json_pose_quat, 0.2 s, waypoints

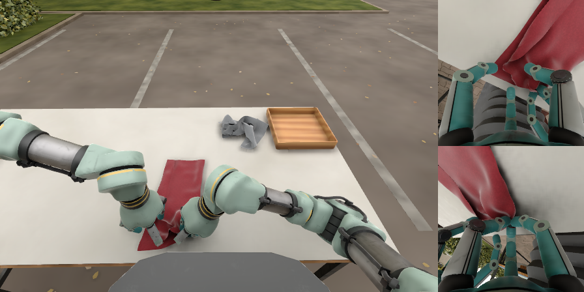R 331 94 847, 0 47 -88, -91 -37 -20, 2, tips 0 -10 144, 6 4 143, -8 5 144. L 336 178 864, 0 0 -100, 91 -42 0, 54, tips 0 35 147, 30 -17 147, -30 -18 146. Base. Head 0 45. Camera 107 1 1398, 71 0 -71, 0 -100 0
{"right": {"position": [0.331, 0.094, 0.847], "rotation": [0.205, -0.817, 0.523, 0.131], "gripper": 0.002, "thumb": [0.000, -0.010, 0.144], "index": [0.006, 0.004, 0.143], "middle": [-0.008, 0.005, 0.144]}, "left": {"position": [0.336, 0.178, 0.864], "rotation": [0.000, -0.841, -0.540, -0.001], "gripper": 0.054, "thumb": [0.000, 0.035, 0.147], "index": [0.030, -0.017, 0.147], "middle": [-0.030, -0.018, 0.146]}, "base": [0.000, 0.000, 0.000], "head": [0.002, 0.784]}

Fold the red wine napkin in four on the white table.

{"right": {"position": [0.332, 0.093, 0.846], "gripper": 0.000, "thumb": [0.000, -0.001, 0.139], "index": [-0.004, -0.002, 0.137], "middle": [0.004, -0.002, 0.136]}, "left": {"position": [0.336, 0.180, 0.866], "rotation": [0.000, -0.794, -0.608, 0.000], "middle": [-0.030, -0.017, 0.146]}, "head": [0.003, 0.784]}
